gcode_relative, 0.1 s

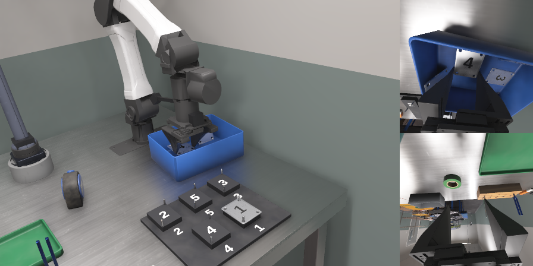R 306 -302 122, 64 4 -77, -13 99 -6, 75. L 238 316 37, 5 -1 -100, 12 99 0, 50. Camera 910 -135 476, -71 54 -45, 63 77 -8

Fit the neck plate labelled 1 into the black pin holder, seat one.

T2 G91 G1 X-0.3 Y0.0 Z0.2 A0.0 B0.2 C0.0 S40.3
